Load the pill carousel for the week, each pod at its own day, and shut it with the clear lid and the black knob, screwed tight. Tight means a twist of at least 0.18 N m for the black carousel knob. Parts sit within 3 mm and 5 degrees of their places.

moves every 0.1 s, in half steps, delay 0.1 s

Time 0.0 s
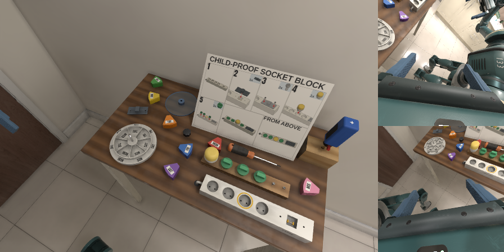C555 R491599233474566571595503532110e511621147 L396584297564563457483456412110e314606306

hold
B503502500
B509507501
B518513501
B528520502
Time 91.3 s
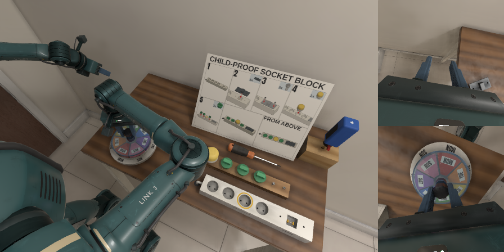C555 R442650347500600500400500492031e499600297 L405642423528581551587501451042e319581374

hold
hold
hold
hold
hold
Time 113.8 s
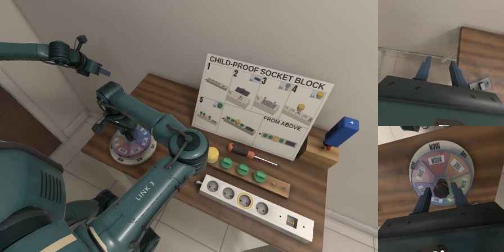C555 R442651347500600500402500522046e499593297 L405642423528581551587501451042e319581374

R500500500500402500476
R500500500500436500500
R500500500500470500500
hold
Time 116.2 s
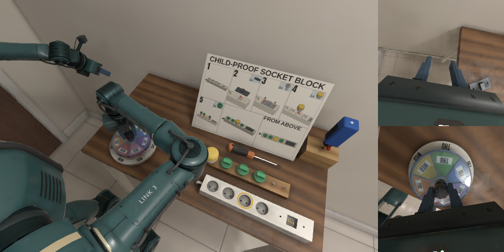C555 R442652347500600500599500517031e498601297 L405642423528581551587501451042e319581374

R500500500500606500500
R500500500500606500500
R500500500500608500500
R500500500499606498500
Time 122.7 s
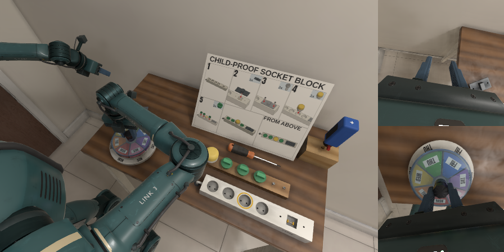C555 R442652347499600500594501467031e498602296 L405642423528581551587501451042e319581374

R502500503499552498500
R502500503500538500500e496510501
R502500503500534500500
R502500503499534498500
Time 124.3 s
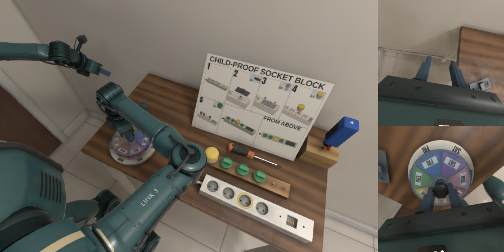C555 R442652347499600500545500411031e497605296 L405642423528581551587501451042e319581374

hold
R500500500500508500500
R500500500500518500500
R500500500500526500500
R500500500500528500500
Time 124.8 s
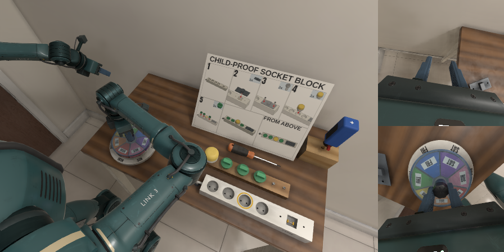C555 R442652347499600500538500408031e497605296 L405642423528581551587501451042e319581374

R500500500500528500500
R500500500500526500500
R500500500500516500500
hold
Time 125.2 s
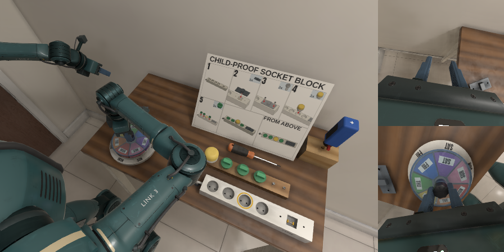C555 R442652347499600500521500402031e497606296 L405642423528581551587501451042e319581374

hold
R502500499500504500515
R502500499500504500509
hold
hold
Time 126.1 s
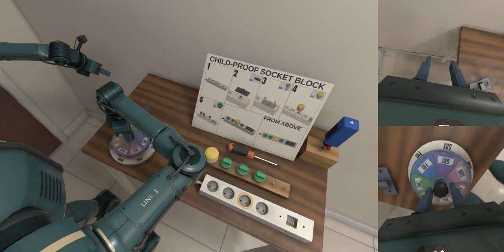C555 R442650347499600500519500402040e497605296 L405642423528581551587501451042e319581374

R521452492510488498500
R540450487520478493500
R555452481528470490510
R566456476531464488500
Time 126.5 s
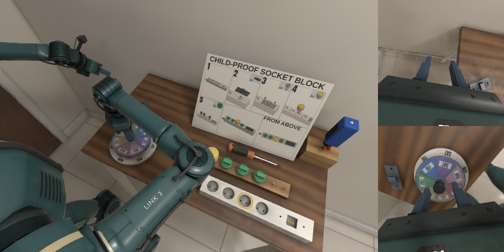C555 R447642346502600509528508404050e503601293 L405642423528581551587501451042e319581374

R572460474533462484500
R572466474535462480500
R569472473533466477500
R563478475528468478500
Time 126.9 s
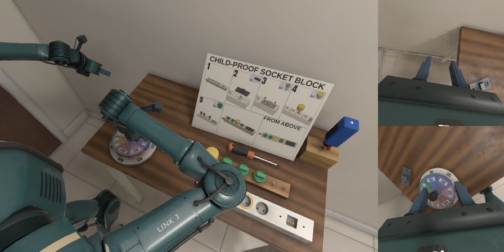C555 R464632339508592538558527423060e519596271 L405642423528581551587501451042e319581374

R552484480523474481500
R536492485515482487500
R519498492509492491500
R508500497
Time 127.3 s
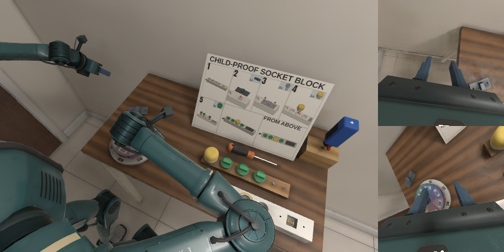C555 R473629335512584553573529438060e524595258 L405642422528581551587501451042e319581374

R503500500500500500500
hold
hold
hold
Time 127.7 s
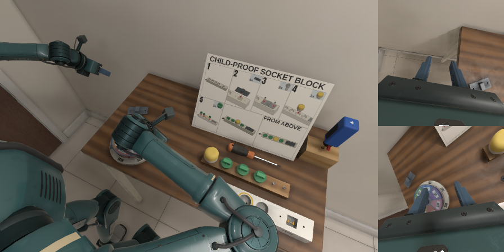C555 R474629335512583554573529438060e524595258 L405642423528581551587501451042e319581374

hold
hold
hold
hold
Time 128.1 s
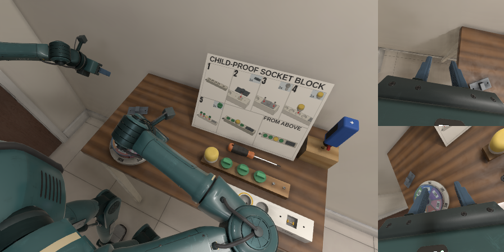C555 R474629335513583554573529438060e524595258 L405642423528581551587501451042e319581374

hold
hold
hold
hold
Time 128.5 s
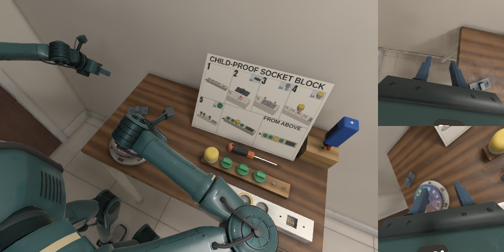C555 R474629335513583554573529438060e524595258 L405642423528581551587501451042e319581374

done
